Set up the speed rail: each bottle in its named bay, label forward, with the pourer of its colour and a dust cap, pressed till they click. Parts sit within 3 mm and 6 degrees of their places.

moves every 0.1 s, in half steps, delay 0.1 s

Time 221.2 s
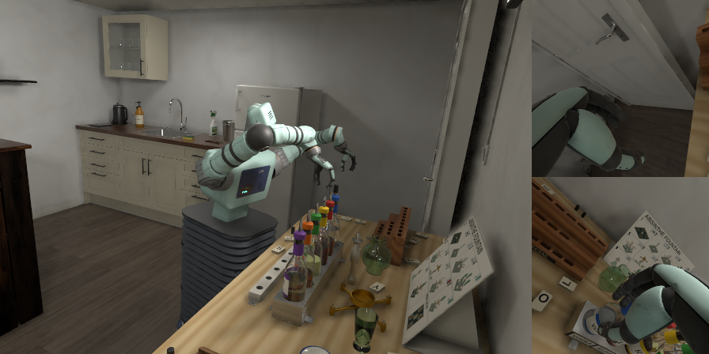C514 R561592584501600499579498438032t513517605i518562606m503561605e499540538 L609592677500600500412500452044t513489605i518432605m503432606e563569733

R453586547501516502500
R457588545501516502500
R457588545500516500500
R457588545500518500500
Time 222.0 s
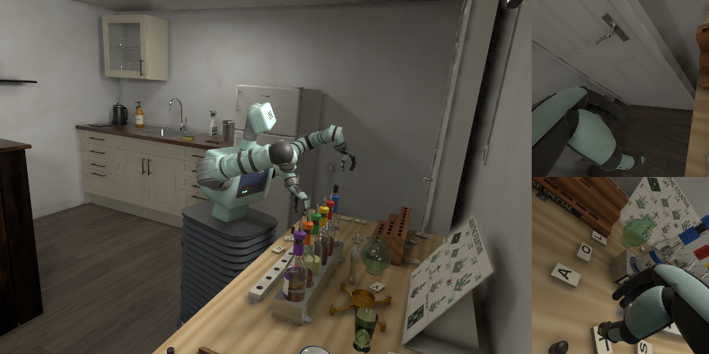C514 R544631605501600499561498421032t513517605i518562606m503561605e519558558 L609592677500600500412500452044t513489605i518432605m503432606e563569732

R480538529500508500500e521538534
R487520517e512530516
R492506507
hold
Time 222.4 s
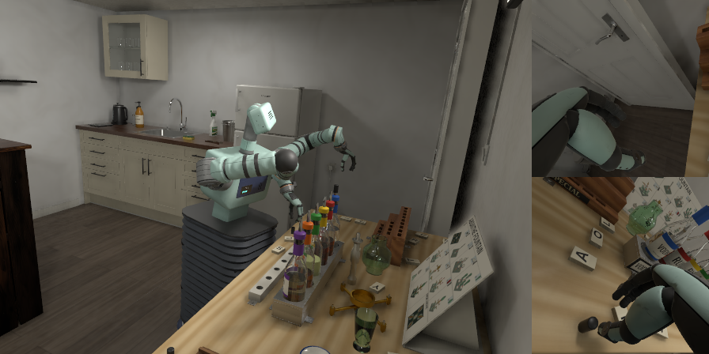C514 R541637609501600498558498418032t513517605i518562606m503561605e522563563 L609592677500600500412500452044t513489605i518432605m503432606e563569733

hold
R499498498
R499498498500502500500
R497500499
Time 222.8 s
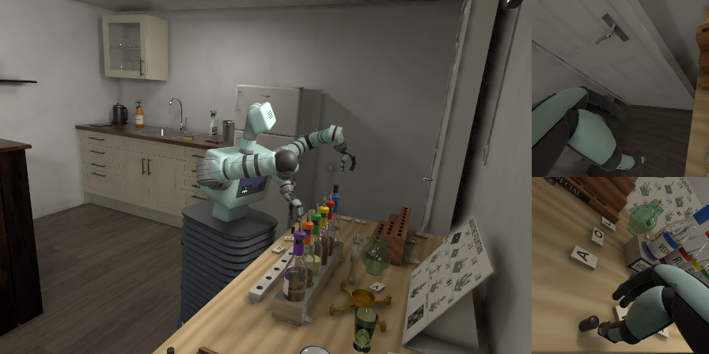C514 R542637609501600498557498418032t513517605i518562606m503561605e522563562 L609592677500600500412500452044t513489605i518432605m503432606e563569732

R497510502501500502500
R497522502503500501500
R497536502
R497546502t500504500i500496500m500497500
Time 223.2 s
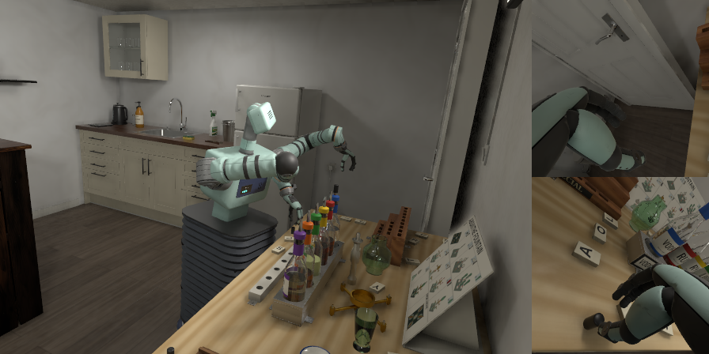C514 R541644610500600500557499418032t513517605i518562606m503561605e523567563 L609592677500600500412500452044t513489605i518432605m503432606e563569733

R497538502t500506500i500494500m500495500
R496526500t500506500i500493500m500495500
R497512499t500506500i500493500m500495500
Rt500505500i500493500m500495500
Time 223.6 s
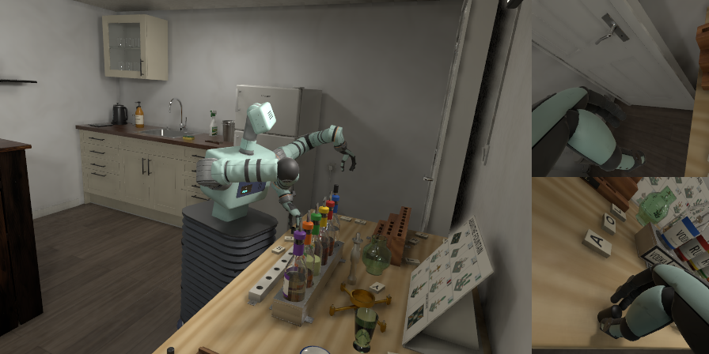C514 R541649610500600500557499418019t513524605i518554606m503556605e524572564 L609592677500600500412500452044t513489605i518432605m503432606e563569733

R497496499501500502500t500505500i500493500m500495500
Rt500506500i500493500m500495500
Rt500501500i500497500m500495500
Ri499499499m500494500
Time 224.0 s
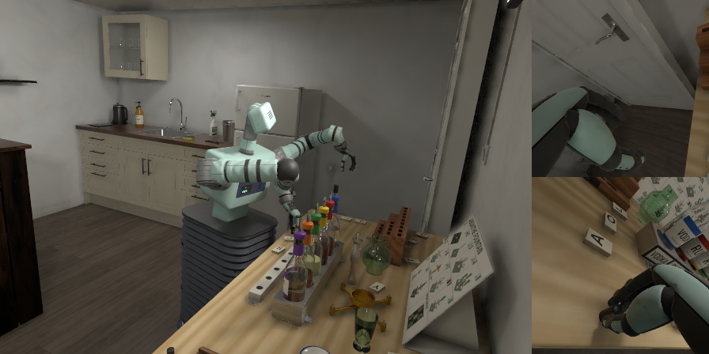C514 R541649610499600500557500418011t513526605i518549607m503550606e524572564 L609592677500600500412500452044t513489605i518432605m503432606e563569733

Rt500507498i499494498m500499499
Rt501512497i499492498
Rt501513497i500492498m501500499
Rt501511497m501498499
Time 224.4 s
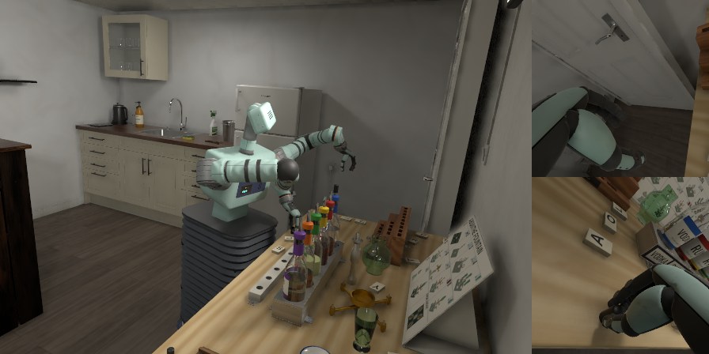C514 R541649610499600500557500418009t512528605i518548606m503551606e524572564 L609592677500600500412500452044t513489605i518432605m503432606e563569732

Ri499492497m500497499
R500498500m500496498
hold
hold
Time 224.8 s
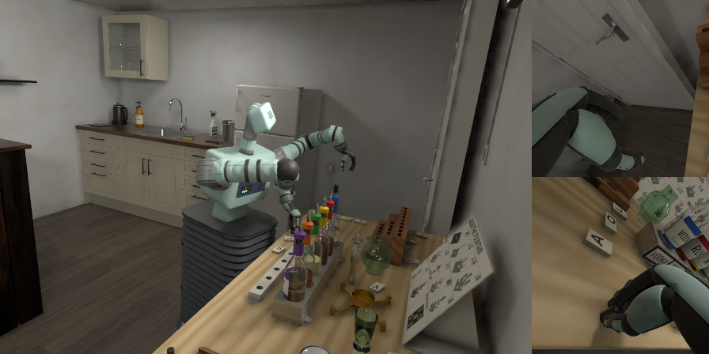C514 R541649610499600500557500418009t512528605i518548606m503550605e524572564 L609592677500600500412500452044t513489605i518432605m503432606e563569732

Rt502511496
Rt502512496
R497490499i500492497
R497478499
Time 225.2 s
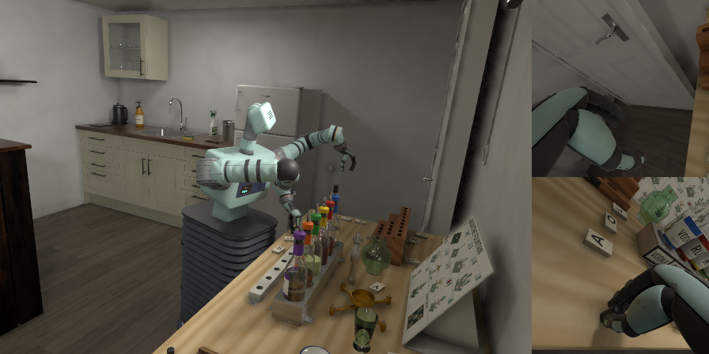C514 R541648610499600500557500418009t512528605i518548606m503550605e524571564 L609592677500600500412500452044t513489605i518432605m503432606e563569732

R504464491i499491497
R513450476
R519436458
R523424442t503513497
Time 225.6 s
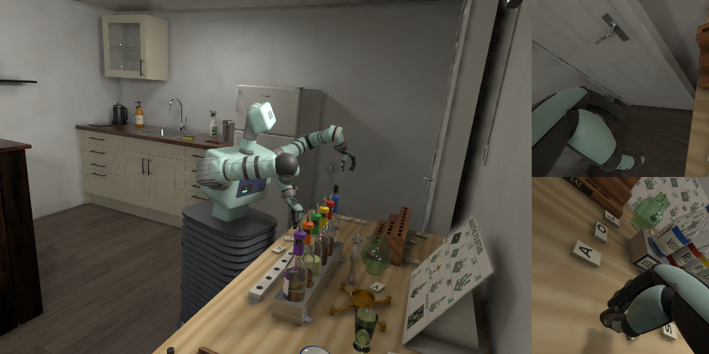C514 R544638605500600500557500418009t512528605i518548606m503550605e521563558 L609592677500600500412500452044t513489605i518432605m503432606e563569732

R525418433t503513496i499490496
R523416430
R516416430499500498500
R512414430e444456442
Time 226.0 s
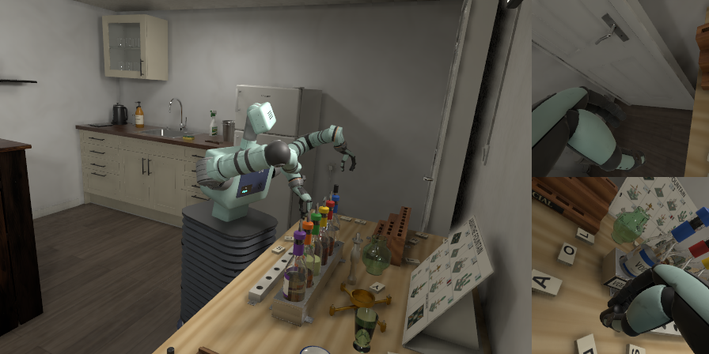C514 R550620590500600500557500418008t513528605i518548606m503550605e511551544 L609592676500600500412500452044t513489605i518432605m503432606e563569733

R510414431e442462446
R507416430
R504414430
R504414430
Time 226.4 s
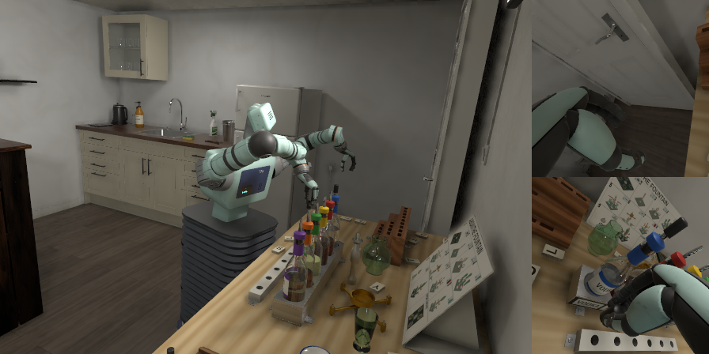C514 R552602574500600500557500418008t513528605i518548606m503550605e496542533 L610592676500600500412500452044t513489605i518432605m503432606e563569732

R505416427
R507416426
R510420424
R515426421
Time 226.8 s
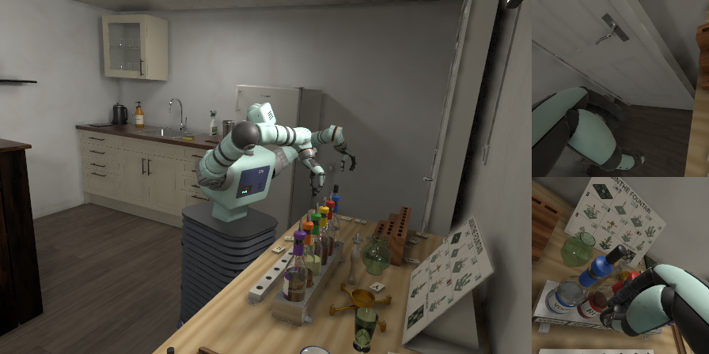C514 R554584558500600500557500418008t513528605i518548606m503550605e483536528 L609592677500600500412500452044t513489605i518432605m503432606e563569733

R523438423
R532450425
R535468437499500498500
R528486457
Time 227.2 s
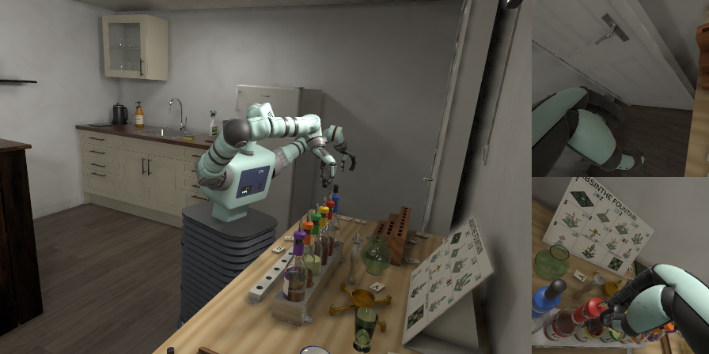C514 R561573542500600501557501418008t513528605i518548606m503550605e480535526 L609592677500600500412500452044t513489605i518432605m503432606e563569733

R517496478
R505498492
R499498498
hold
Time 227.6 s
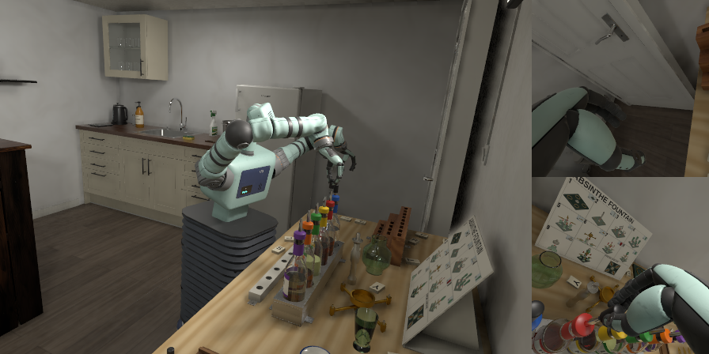C514 R564573539500600500557500418008t513528605i518548606m503550605e481536526 L609592677500600500412500452044t513489605i518432605m503432606e563569733

hold
R497504502
R499512503
R499514503e509516492
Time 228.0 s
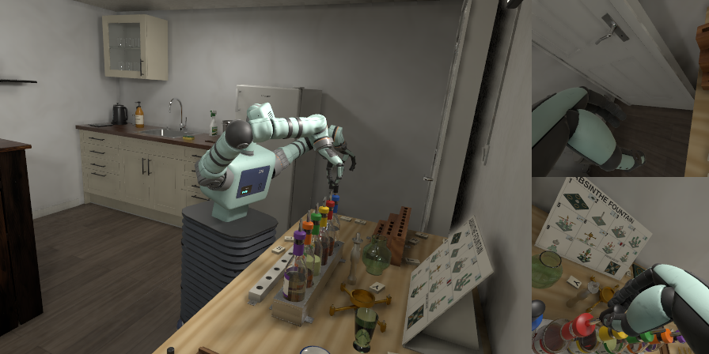C514 R564575539500600500557500418008t513528605i518548606m503550605e482536526 L609592677500600500412500452044t513489605i518432605m503432606e563569733

R498516501e508516490
R497522499
R496526500
R496522500
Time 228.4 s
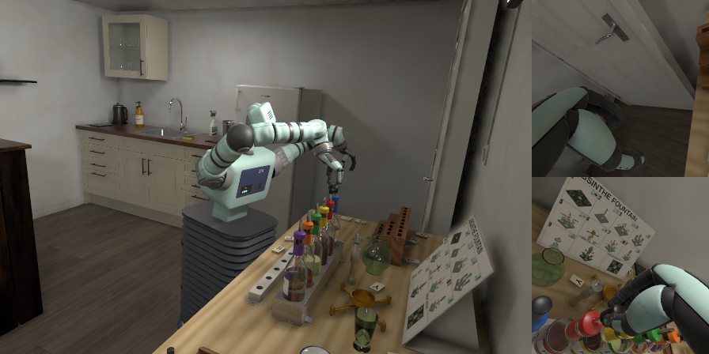C514 R564580539500600500557500418008t513528605i518548606m503550605e483539524 L609592677500600500412500452044t513489605i518432605m503432606e563569733

R497514499t502510497i499493498m500497499
R497508499t501503499i500498499m500499499
Rt500499500i500501500m500501500
Rt500499500i500501500m500502500
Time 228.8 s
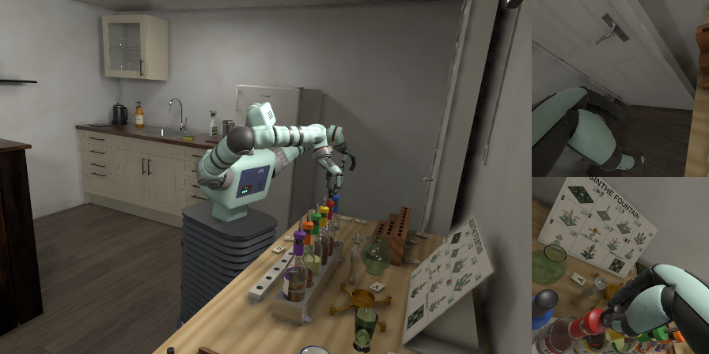C514 R564582539501600500557500418010t512527605i518549606m503551605e483540524 L609592677500600500412500452044t513489605i518432605m503432606e563569733

Rt500499500i500502500m500502500
Rt500498500i500502500m500503500
Rt500495499i500507499m500505500
Rt500490499i500512499m500510500
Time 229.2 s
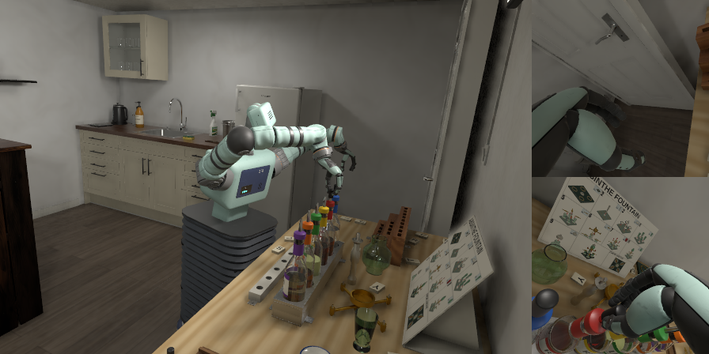C514 R564583539500600500557500418016t512524605i518552606m503554605e483540524 L610592677500600500412500452044t513489605i518432605m503432606e563569733

Rt500492499
Rt500495500m500504500
Ri500502500
hold
R497496499
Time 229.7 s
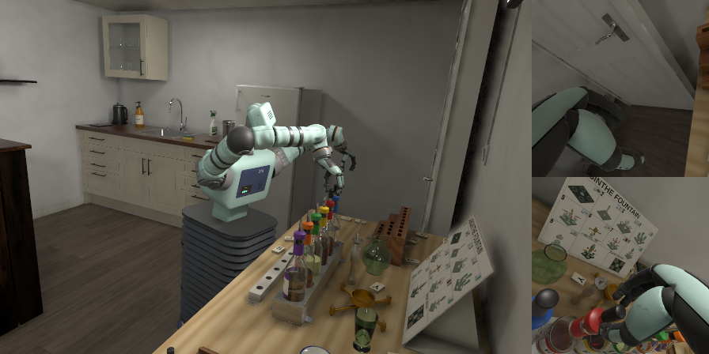C514 R564582539500600500557500418033t512516604i518562605m503561605e483540524 L609592677500600500412500452044t513489605i518432605m503432606e563569733

R497486499t501501500
R498474497
R501470490
R505472481
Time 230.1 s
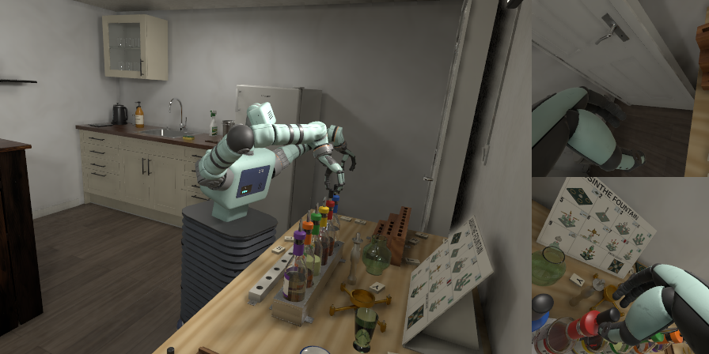C514 R564578538500600500557500418032t513517604i518562605m503561605e483539525 L609592677500600500412500452044t513489605i518432605m503432606e563569733

R507482477
R507496477
R503506486
R501512495
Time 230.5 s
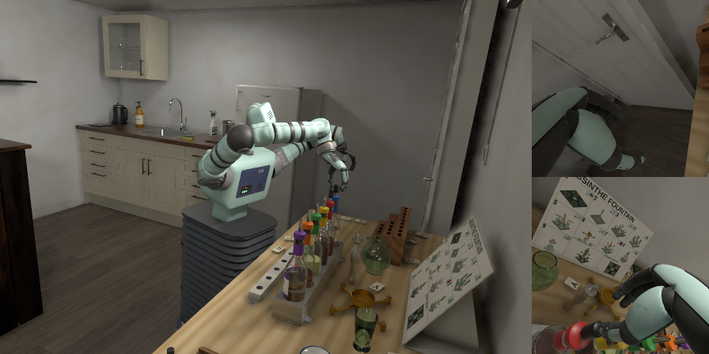C514 R566577534500600500557500418032t513517604i518562605m503561605e483539524 L609592676500600500412500452044t513489605i518432605m503432606e563569733

R501514497
R500520496
R502524492
R504530491
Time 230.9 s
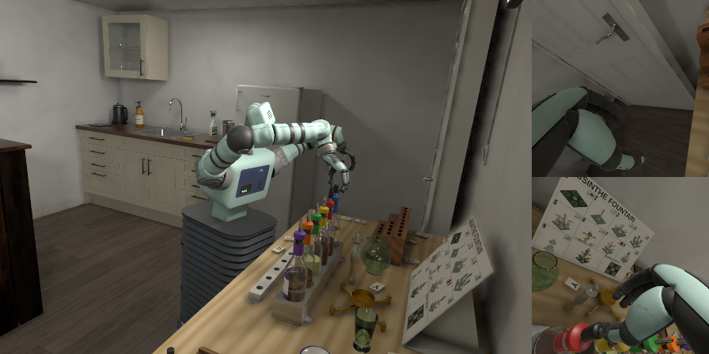C514 R567578534501600501558500418033t513516604i518562605m503561605e483540524 L609592677500600500412500452044t513489605i518432605m503432606e563569733

R504530491t500501501
R502530492498500501500
hold
hold
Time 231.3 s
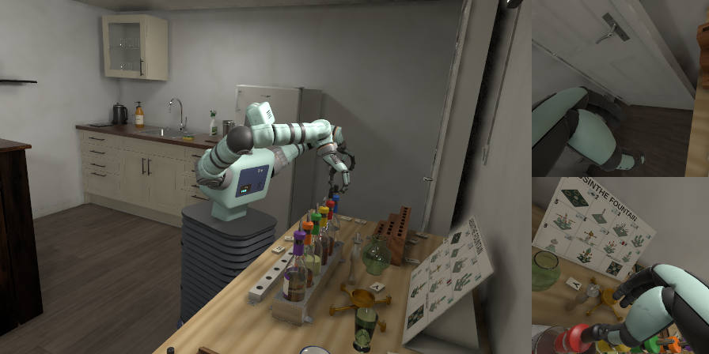C514 R567578534500600502558502418034t512515604i518562605m503561605e484541524 L609592677500600500412500452044t513489605i518432605m503432606e563569732

R498516497t500503501
R495500499
R491478496495502499500t500503501
R483456491t500503501
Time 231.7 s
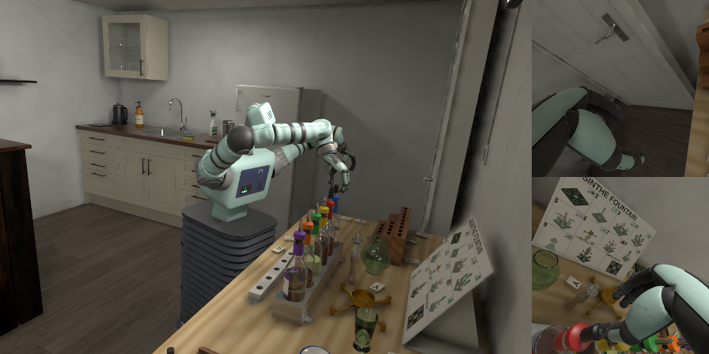C514 R567577533499600501557502418032t513517605i518562605m503561605e483539524 L610592676500600500412500452044t513489605i518432605m503432606e563569732

R460450480496504498500t500501500
R435464462499508498500t500499499
R423482446500508500500
R420498434500508500500
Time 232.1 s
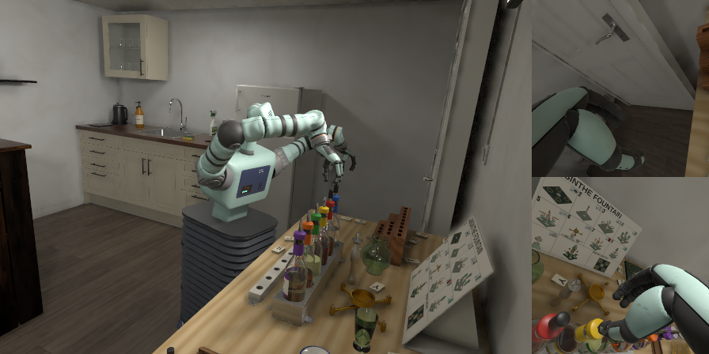C514 R555569525501600500553500415031t513518604i518562605m503561605e471536521 L609592677500600500412500452044t513489605i518432605m503432606e563569733

R420510429500510500500t500499500
R420516429498510501500
R423520430498508501500
R424522429501508502500
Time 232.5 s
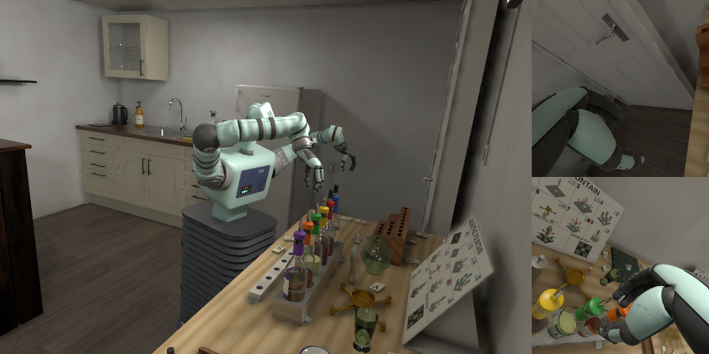C514 R538573510501600499548499412032t513517604i518562605m503561605e453540515 L609592676500600500412500452044t513489605i518432605m503432606e563569733

R423526427501510502500
R426530428498510501500
R431534427498510501500
R431534427498510501500
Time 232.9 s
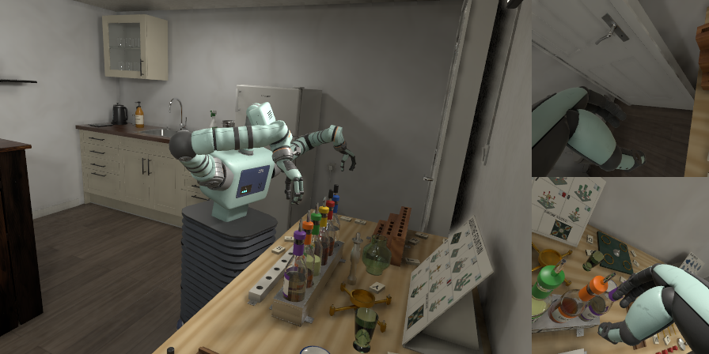C514 R522580494501600500541499409032t513517604i518562605m503561605e438547512 L609592676500600500412500452044t513489605i518432605m503432606e563569733

R431536427500508500500
R432538429500508500500
R433540428498510501500
R435540427498510501500
